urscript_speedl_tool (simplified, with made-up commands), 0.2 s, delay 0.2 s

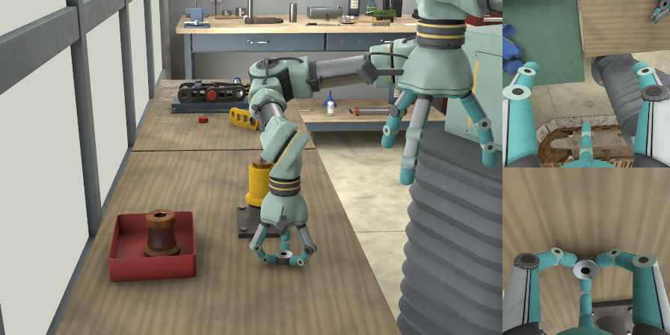R 64 597 1091, 0 100 0, -81 0 59, 29, tips 0 -23 132, 19 11 132, -20 11 132. L 239 275 795, 0 100 0, -46 0 89, 142, tips 0 82 147, 71 -41 147, -71 -41 147. Base. Camera 1448, 0 34 94, 100 0 0

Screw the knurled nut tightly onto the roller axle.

right: speedl(in_tool([-0.006, 0.006, -0.259, 0.00, 0.01, -0.71]), a=5)
right: rq_move(229)
right: set_thumb([0.000, 0.000, 0.000])
right: set_index([0.000, 0.000, 0.000])
right: set_middle([0.000, 0.000, 0.000])
left: speedl(in_tool([0.000, 0.000, 0.000, 0.00, 0.00, 0.00]), a=5)
left: rq_move(0)
left: set_thumb([0.000, 0.000, 0.000])
left: set_index([0.000, 0.000, 0.000])
left: set_middle([0.000, 0.000, 0.000])
set_base([0.000, 0.000, 0.00])
